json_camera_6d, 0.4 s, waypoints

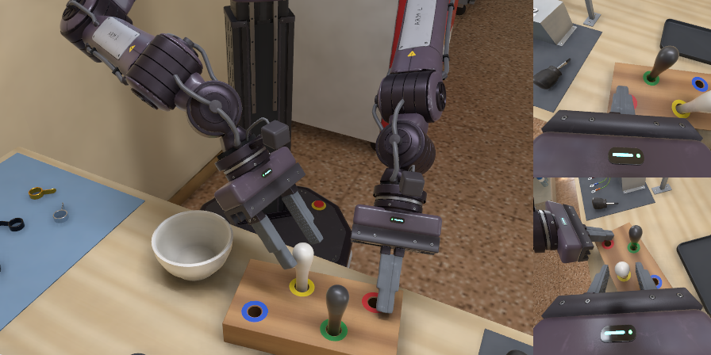R 43 90 695, 53 84 10, -63 47 -61, 48. L 154 163 692, -18 97 -18, -97 -14 19, 0. Camera 605, 0 -80 -61
{"right": {"position": [0.043, 0.090, 0.695], "rotation": [0.565, -0.259, -0.784, -0.632, 0.475, -0.612], "gripper": 0.048}, "left": {"position": [0.154, 0.163, 0.692], "rotation": [-0.160, -0.212, -0.964, -0.971, -0.140, 0.192], "gripper": 0.000}}

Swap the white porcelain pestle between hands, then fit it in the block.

{"right": {"position": [0.015, 0.032, 0.677], "rotation": [0.564, -0.259, -0.784, -0.632, 0.475, -0.612], "gripper": 0.048}, "left": {"position": [0.161, 0.102, 0.678], "rotation": [-0.161, -0.202, -0.966, -0.972, -0.140, 0.191], "gripper": 0.000}}
